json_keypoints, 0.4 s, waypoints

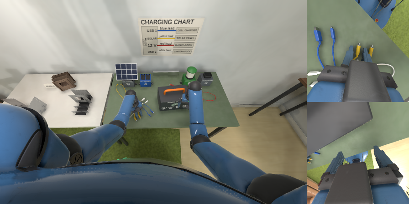R 563 -154 159, 0 0 -100, 0 -100 0, 94. L 494 202 18, -28 -25 -93, -67 74 0, 29. Base. Camera 99 12 898, 53 9 -84, 17 -99 0
{"right": {"points": [563.3, -154.4, 279.0, 563.3, -97.4, 159.0, 563.3, -211.4, 159.0]}, "left": {"points": [527.4, 232.4, 128.9, 477.5, 219.9, 17.8, 510.3, 184.0, 17.8]}, "base": [0.0, 0.0, 0.000]}

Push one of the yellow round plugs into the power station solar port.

{"right": {"points": [563.4, -154.4, 278.5, 563.3, -97.4, 158.5, 563.3, -211.4, 158.5]}, "left": {"points": [526.8, 232.0, 129.2, 486.8, 209.4, 17.9, 500.2, 194.5, 17.9]}}
